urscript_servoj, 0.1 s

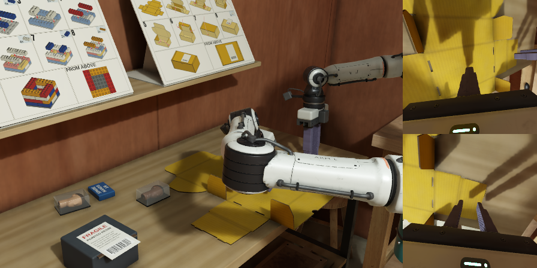R joints 104 38 -108 87 -72 83 -138, 497 -200 37, -9 5 -99, 7 -100 -6, 40. L joints 94 37 -98 93 112 -60 51, 494 49 35, 1 -50 -87, 1 -87 50, 0. Torso joints 330. Base. Camera -82 975 618, 62 -69 -37, -74 -67 1
servoj([1.8237, 0.6607, -1.8829, 1.5163, -1.2597, 1.4513, -2.4153]) # right
rq_move(176) # right
servoj([1.6445, 0.6494, -1.7187, 1.6298, 1.9477, -1.0412, 0.8827]) # left
rq_move(255) # left
set_torso([0.330])
set_base([0.000, 0.000, 0.0000])

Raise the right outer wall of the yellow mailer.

servoj([1.8171, 0.6519, -1.8820, 1.5084, -1.2499, 1.4635, -2.4231]) # right
rq_move(96) # right
servoj([1.6370, 0.6497, -1.7198, 1.6350, 1.9451, -1.0332, 0.8854]) # left
set_base([0.000, 0.000, -0.0001])
